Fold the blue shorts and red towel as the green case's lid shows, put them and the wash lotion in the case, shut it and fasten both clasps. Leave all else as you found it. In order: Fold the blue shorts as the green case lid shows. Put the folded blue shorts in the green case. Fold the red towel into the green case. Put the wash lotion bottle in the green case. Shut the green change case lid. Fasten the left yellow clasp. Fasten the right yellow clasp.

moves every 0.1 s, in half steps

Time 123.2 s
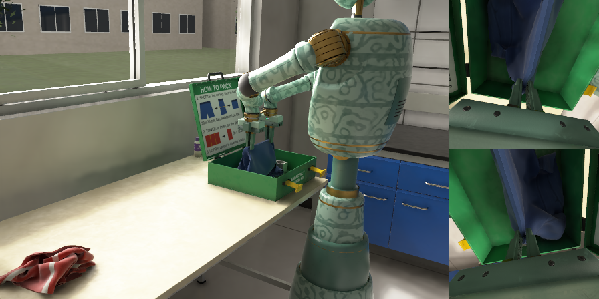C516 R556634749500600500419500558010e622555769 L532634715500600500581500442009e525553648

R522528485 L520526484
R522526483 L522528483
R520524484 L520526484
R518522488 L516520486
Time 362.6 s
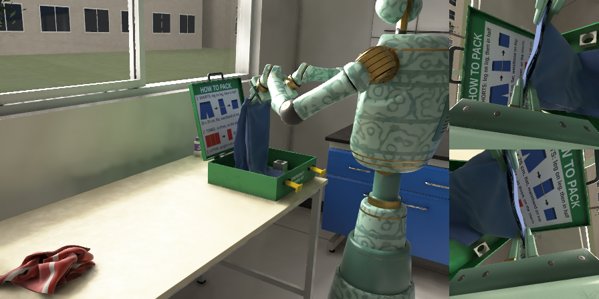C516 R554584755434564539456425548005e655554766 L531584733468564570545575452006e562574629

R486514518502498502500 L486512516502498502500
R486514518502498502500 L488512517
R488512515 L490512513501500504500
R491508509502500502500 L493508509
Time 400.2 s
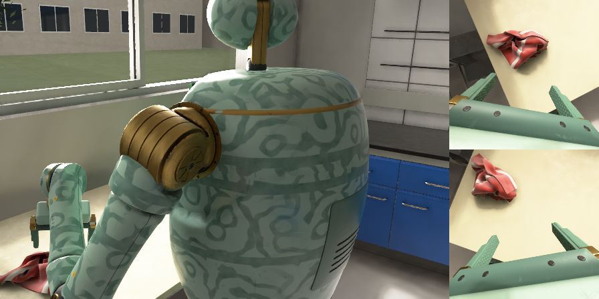C516 R443633540457589512507491599110e532587567 L405633487479588542595508532110e441617405

hold
R494504497506498503494
R485510492513496506483
R475518487521492509500
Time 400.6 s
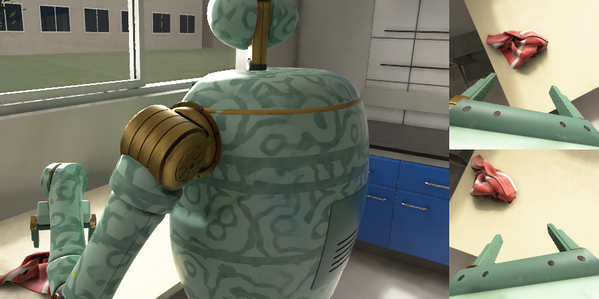C516 R441634540454587516505484599093e531588566 L405633488479588542595508532110e441617405

R470524484527490511489
R468524484531490514500
R466522482531490514488
R466522482531488514500
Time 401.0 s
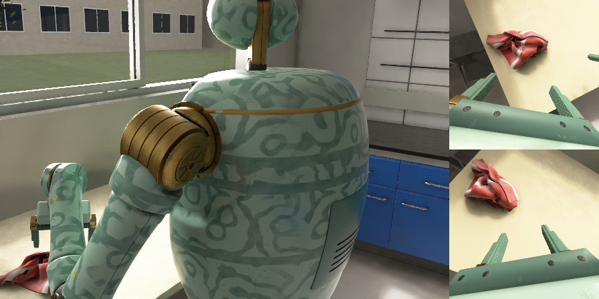C516 R433639536445578530500464593070e525594560 L405633488479588542595508532110e441617405

R466522482531488514489
R466524482531490514500
R466522482531490514488
R466522482531488514500
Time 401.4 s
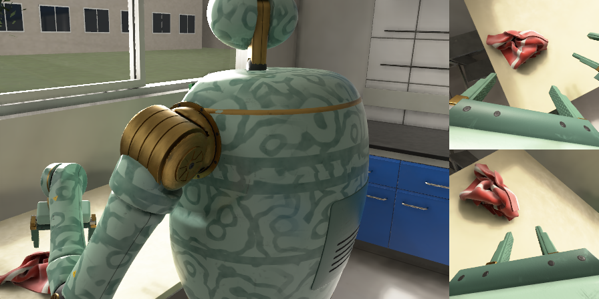C516 R426644532435564541497444583047e520599553 L405633488479588542595508532110e441617405

R466522482529488514491
R466524484525490511500
R463526487521492511496e465506470
R457530493
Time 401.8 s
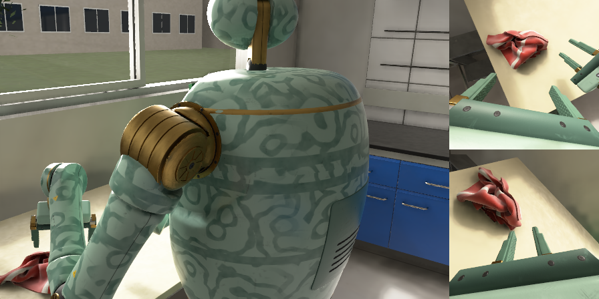C516 R418650529427551546497430572034e514601547 L405633488478588542594508532110e441617405

R454534500504498502500
R459530503
R471520503
R486510500
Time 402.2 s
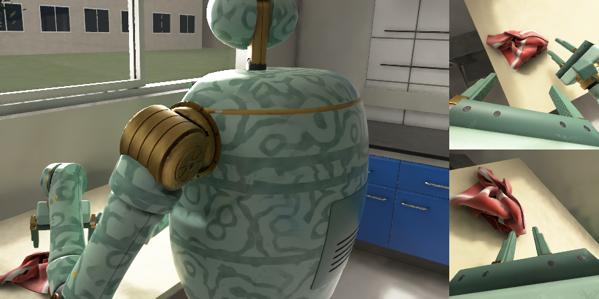C516 R410655530427550547497430571034e507601541 L405633488479588542595508532110e441617405

R498502500500500500497
R502500500
hold
hold
hold
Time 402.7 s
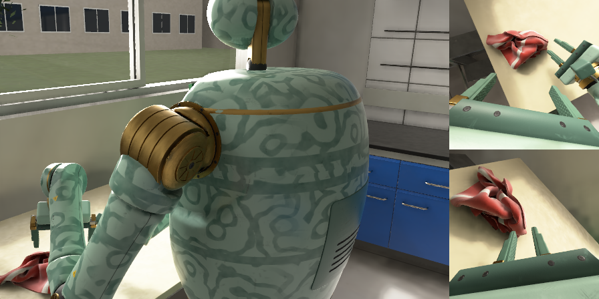C516 R410656530427550547497430571031e507601540 L405633488479588542595508532110e441617405

R494500503500500500491
R489502505500500500486
R485504506
R485506504
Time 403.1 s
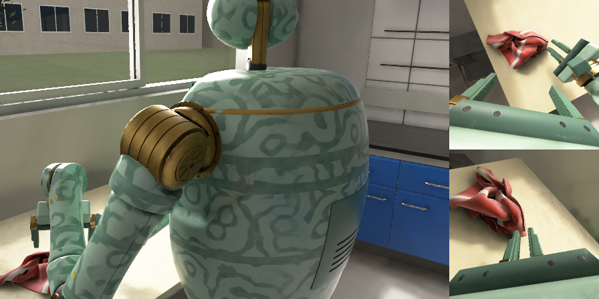C516 R408656531427550547497430571017e506601539 L405633488479588542595508532110e441617405

R485506506
R487506508
R487508508
R487508508
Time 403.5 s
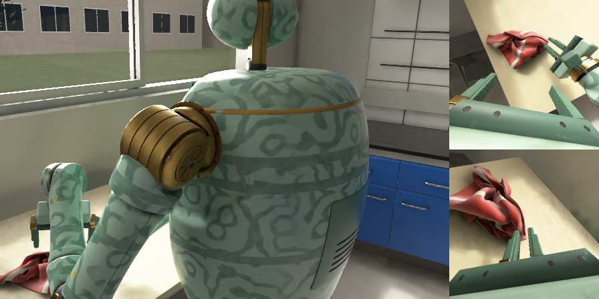C516 R405658532427550547497430571017e503600537 L405633488479588542595508532110e441617405

R487508508
R487508506
R489508507
R489508509
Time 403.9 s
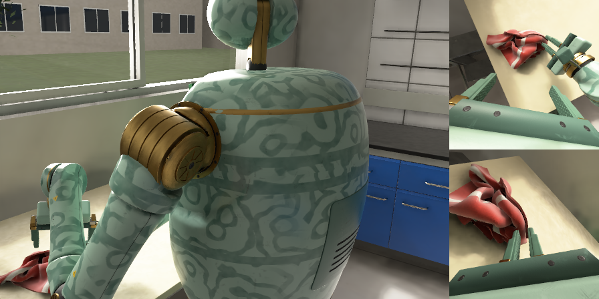C516 R402660534427550547497430571017e501600535 L405633488479588542595508532110e441617405

R487508508
R487508508
R489508507
R491506505
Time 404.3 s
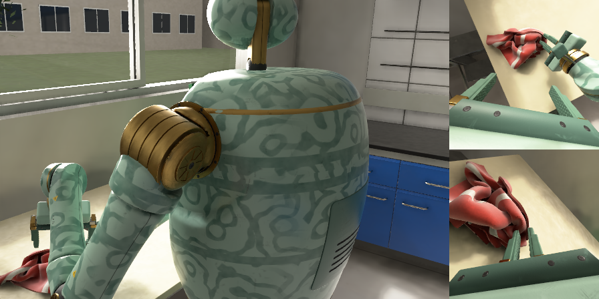C516 R399662536427550547497430571017e499599533 L405633488479588542595508532110e441617405

hold
hold
hold
R501502504500500500503
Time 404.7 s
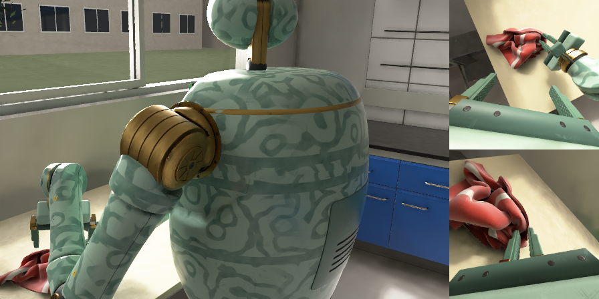C516 R398662536427550547497430571017e498599532 L405633488479588542595508532110e441617405

R503508508
R499510510
R495508509
R493502509e488492499
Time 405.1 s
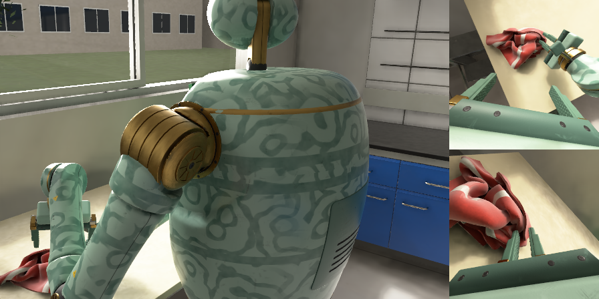C516 R398664538427550547497430571020e498599531 L405633488479588542595508532110e441617405

R495496511e492490503
R494492515e495492505
R494492517
R492496515
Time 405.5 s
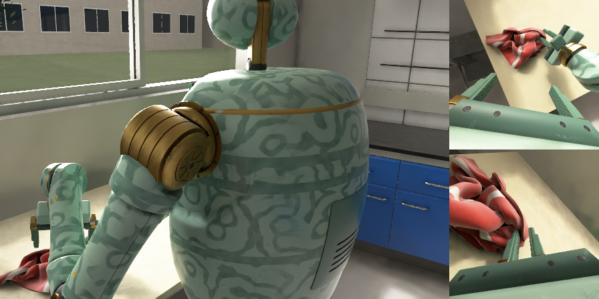C516 R397663541427550547497430571020e496597532 L405633488479588542595508532110e441617405

R488498515
R486500512
R487500508
R494500503
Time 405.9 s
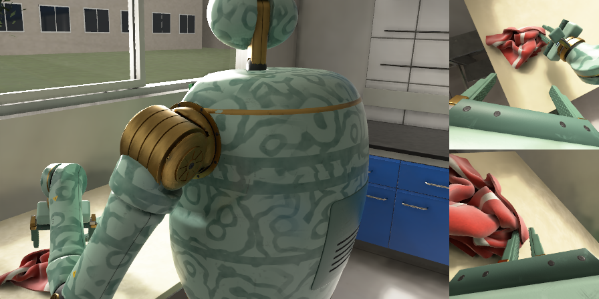C516 R394663544427550547497430571020e494596530 L405633488479588542595508532110e441617405

hold
hold
R500500500
hold
